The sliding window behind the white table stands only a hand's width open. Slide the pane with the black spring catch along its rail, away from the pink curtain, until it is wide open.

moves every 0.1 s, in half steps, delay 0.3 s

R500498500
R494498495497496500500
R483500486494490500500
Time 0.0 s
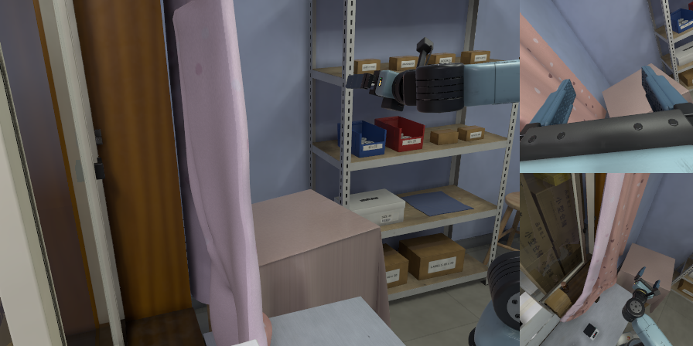C519 R561540510467514593591531528094e691534446

R473502476492482501500
R462506467489474498484
R453506459486470498500
R447506454484466497477
R444506451483464496500
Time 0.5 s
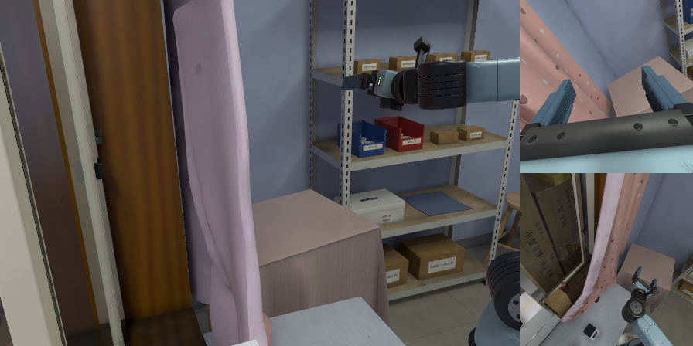C519 R555541505456519588587532537085e692534449

R444504449481464494478
R440504448482464493500
R440504448484464494478
R439504445485464493500
R438502443485466490477
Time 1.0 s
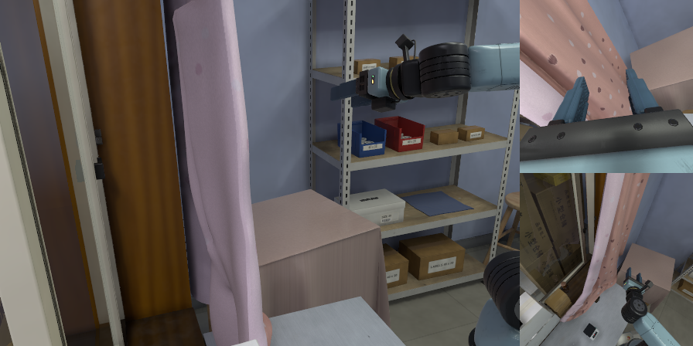C519 R540543492433534566574536557047e690532460

R434500442485466490500
R429500438486464488477
R426498436488464487500
R422496435488466487500
R417492434489470488500
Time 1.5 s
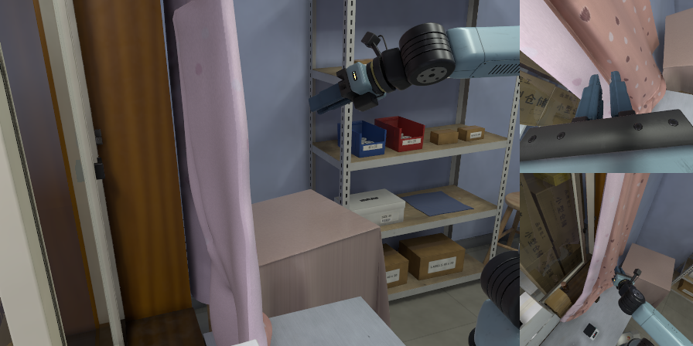C519 R523544477420548537557538573007e679528471

R412490431491472486500
R409492431492478488500
R406494434494484492500
R405494436497488495500
R402500442498494496500
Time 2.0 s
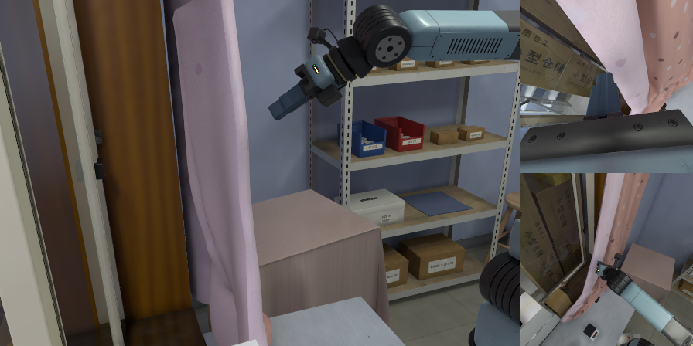C519 R501543459421560511542539582000e655523473

R400508447498498499500
R397516460
R393524476502500507500
R394530490504502511500
R396532510507504514500
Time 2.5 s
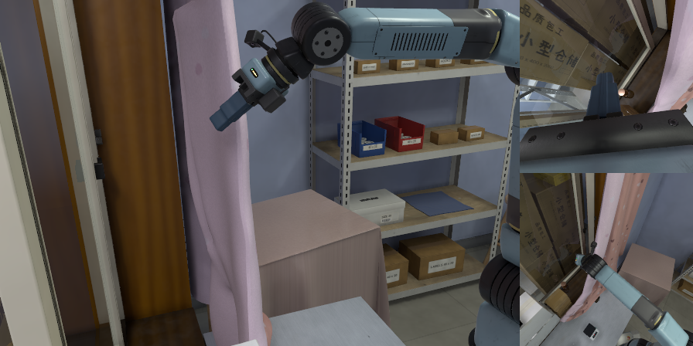C519 R474544445423563506539539583000e628523463

R399530531508506518500
R403528551513508522500
R412522564516510524500e441520473
R419520575517512526500e445522466
R428514583516516527500
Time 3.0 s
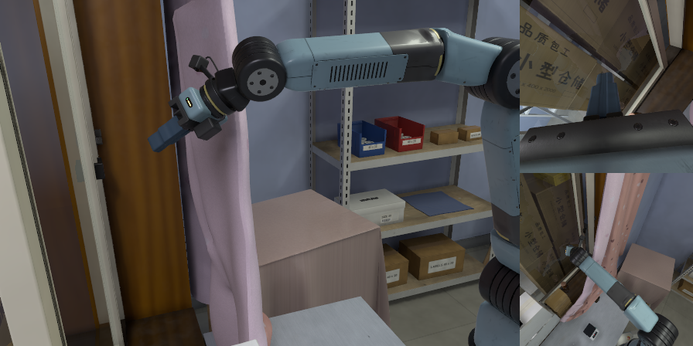C519 R447553449416552514537538584000e606527456

R435510590519518527500
R441506589520518526500
R448502590522520524500
R455498588523522522500
R463494582524522521500
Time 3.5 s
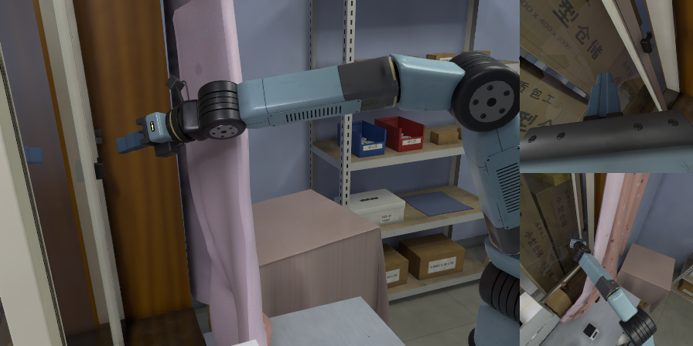C519 R427558470410529532541534585000e591534444

R469492579523520520500e412594397
R474492570520518517500e413598417
R479490561517518514500e420598433
R483492541513514509500e434584451
R491492532510510506500e454560471
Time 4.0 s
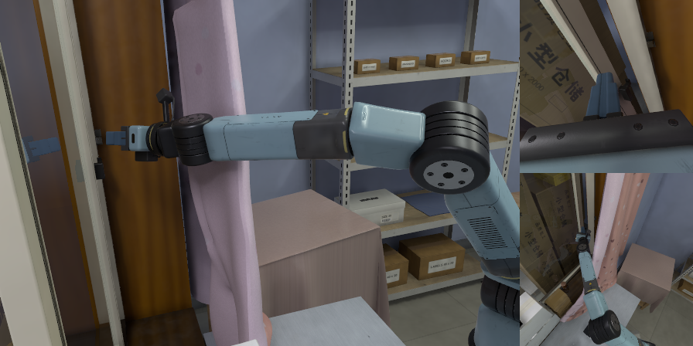C519 R417558492414505551550525583000e570555420

R497492519506506505500
R499496507
R503496503
hold
hold
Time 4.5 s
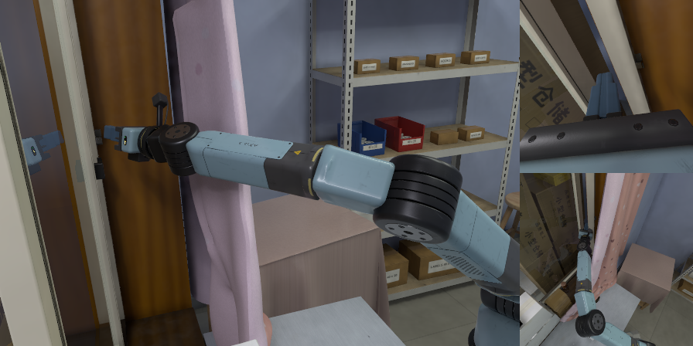C519 R413557499418497557555522580000e560568413

hold
hold
R501494498
R503494500
R503494500
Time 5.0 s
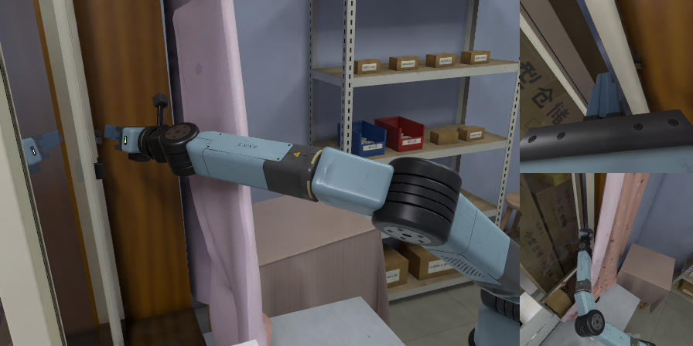C519 R414557499418497557555522580000e560568413

hold
hold
hold
R487500512505496497500
R468500525511492494500
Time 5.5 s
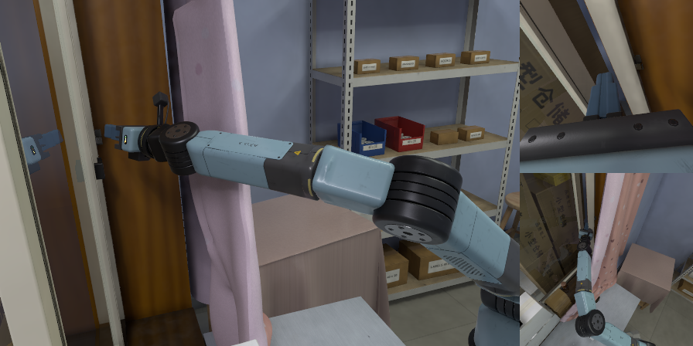C519 R414557499418497557555522580000e560567413

R451504535514488491500
R450500533515486492500
R449502528515484492500
R454502516515484492500
R472498502514488493500
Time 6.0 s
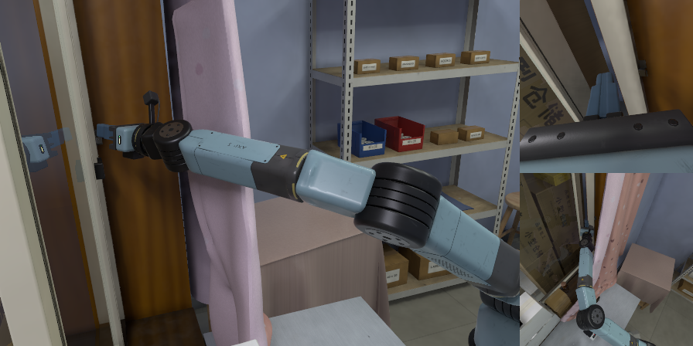C519 R405558505414497551550511586000e551574419

R483500486510490495500
R497496476504494498500
R503498476501496498500
R506498466500494497500e510496482
R507498453497492495500e520486480
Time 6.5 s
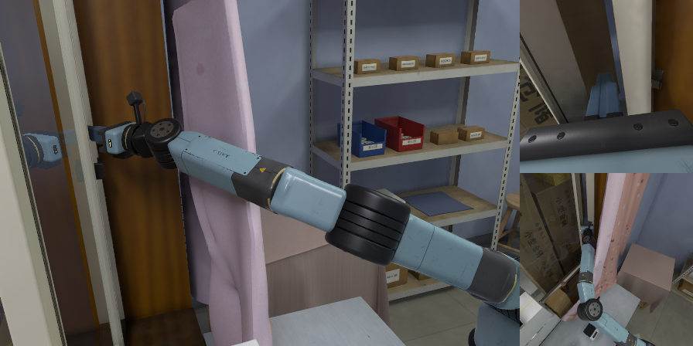C519 R398559505409497541541500591000e543582422

R511500433497488492500e532472475
R516502408496482489500e543464466
R526502379495478485500e558456455
R533504359495476485500e569452448
R534504352496474483500e570452453
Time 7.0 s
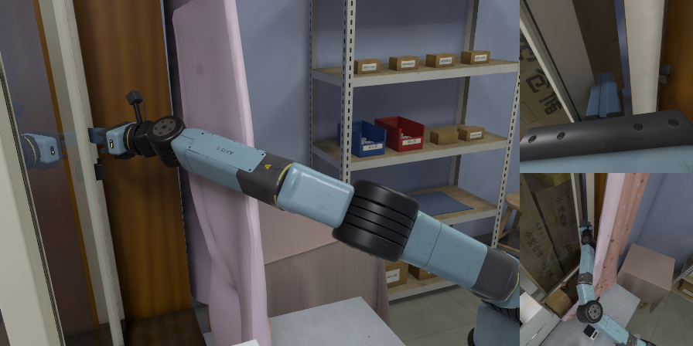C519 R400560498407503536536500593000e548577419

R532506356494474482500e565458459
R531506363496474480500e560466465
R530508367497474482500
R532508369497476482500
R533510367499476480500
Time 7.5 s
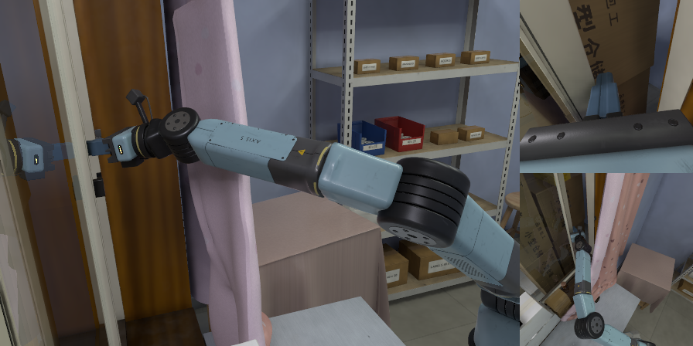C519 R409561469403518518518500598000e564566409

R535510366499474480500
R536510364500474482500
R536512367500474482500e536494471
R538512368501476480500e532498472
R534514379503478481500e528496477
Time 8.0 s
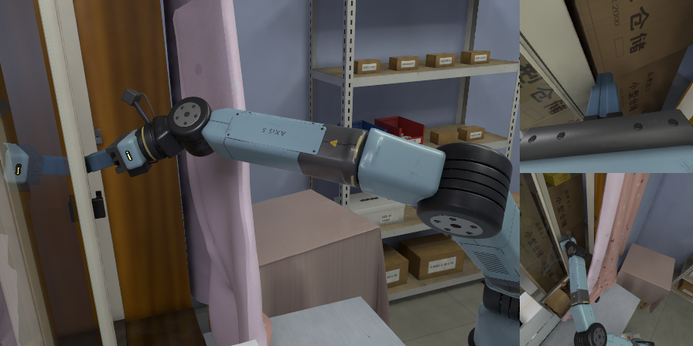C519 R417561442405532499499500600000e576560404

R531514392503480484500e523496483
R526514406502482486500e517500486
R523514419503484487500e512502486
R518512431504486490500
R514512441502488491500
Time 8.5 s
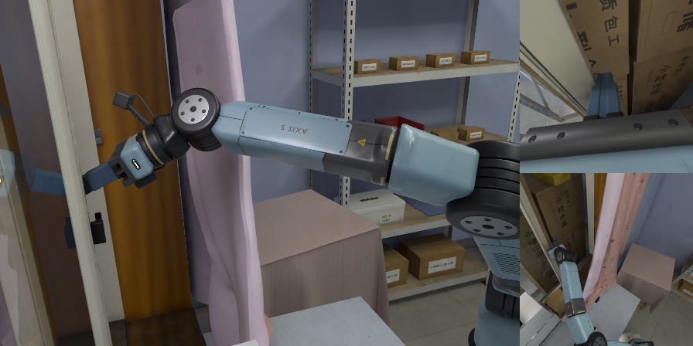C519 R425562419412544485483500599000e582559399

R511512454
R509512463501494496500
R506512468501494496500
hold
hold
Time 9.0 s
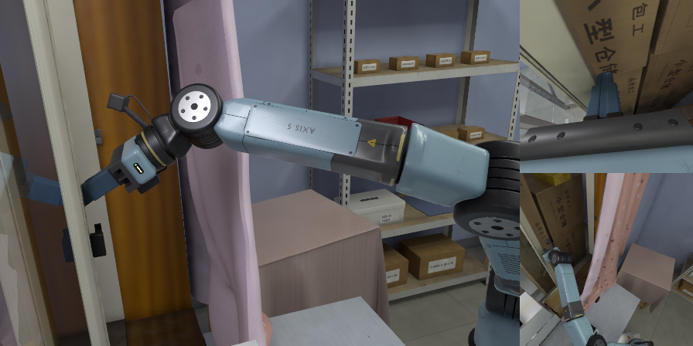C519 R428563410415548480478500597000e584559398

hold
R506508487
R513504498501496496540
R526494509501496496540
R541476520501498498540
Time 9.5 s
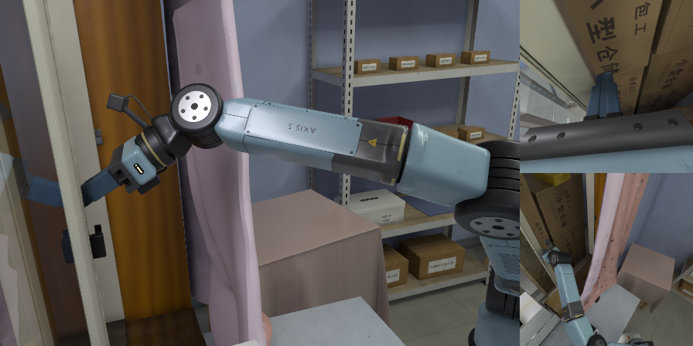C519 R428563410415549480477500597000e584558398

R560460526500500500540
R573454523500500500540
R583448517500500500540
R583450514500500500540
R584450510501500498540e574472500
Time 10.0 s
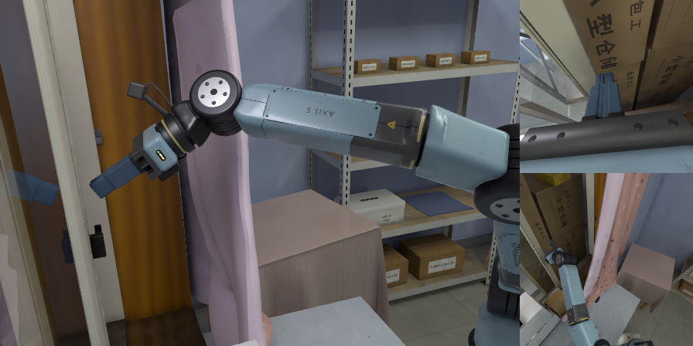C519 R440557414416550479475500597009e595551400

R582452510501500498540e569476499
R573456505500500500540
R560462507500500500540
R544472501500500500540
R531482503
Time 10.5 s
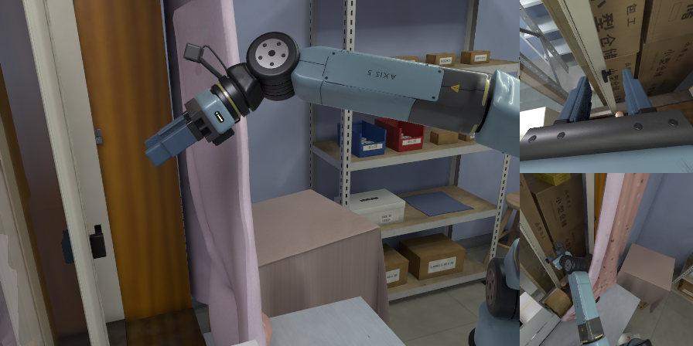C519 R461544418416550479475499597054e614543402

R516490500
hold
hold
hold
hold
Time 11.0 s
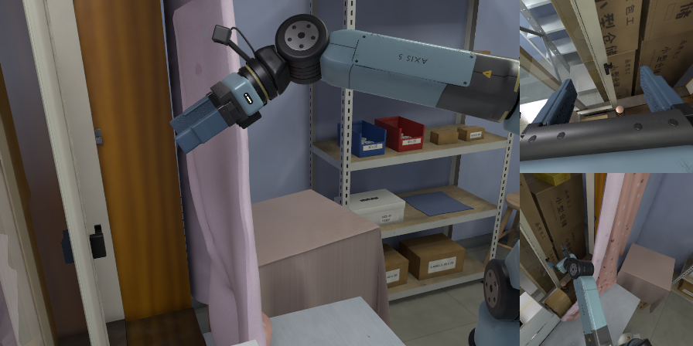C519 R468541418416550479475499597094e621541402

hold
hold
hold
hold
hold
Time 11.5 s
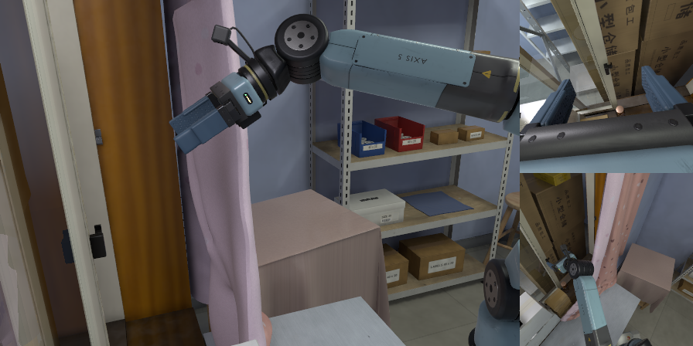C519 R468541418416550479475499597094e621541402

hold
hold
hold
hold
hold
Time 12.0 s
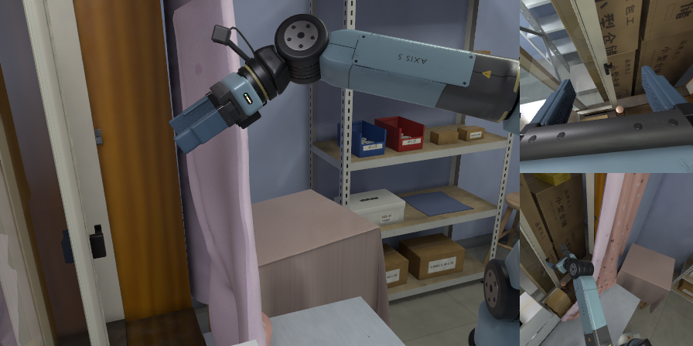C519 R468541418416550479475499597094e620541402

hold
hold
hold
hold
hold
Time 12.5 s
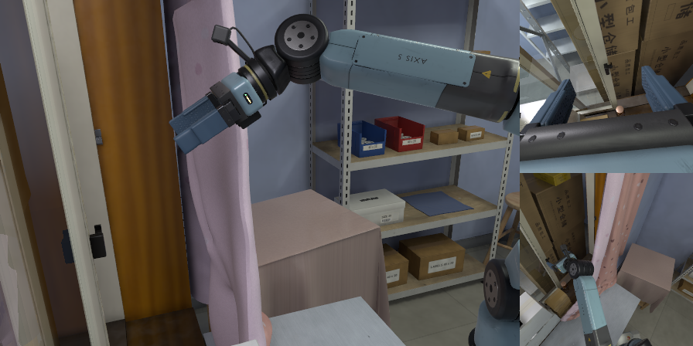C519 R468541418416550479475499597094e620541402

done
